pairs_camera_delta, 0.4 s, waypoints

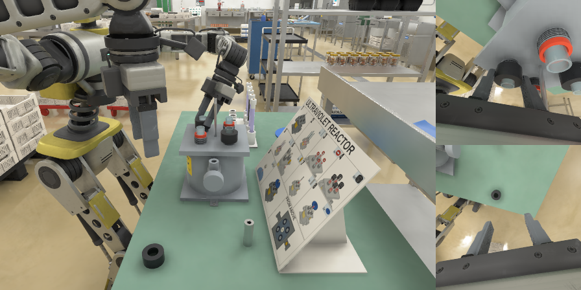R -113 -9 438, -1 89 46, 47 41 -78, 58. L -43 -79 861, -44 88 17, 49 40 -78, 47. Base. Camera 523, 1 -89 -45

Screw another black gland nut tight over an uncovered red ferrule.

R: position x=+0 y=+0 z=+0 | L: position x=+0 y=-1 z=+2 rotation rx=+0.3 ry=-25.0 rz=-13.2 grip=+15 | base forward=+0 left=+0 turn_left=+0.0
